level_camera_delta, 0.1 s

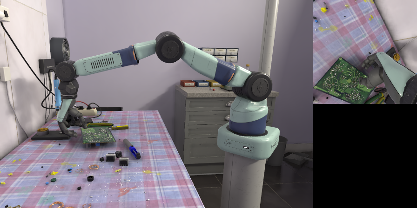R -304 296 839, 49 82 29, -77 57 -30, 32, tips 15 23 124, 24 69 125, 6 71 126, -10 40 66, -21 39 59. Camera 347, 0 22 98, 100 -1 0

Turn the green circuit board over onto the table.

R509517503503500492499t500500500i500500500m500498499r500500501l500500500
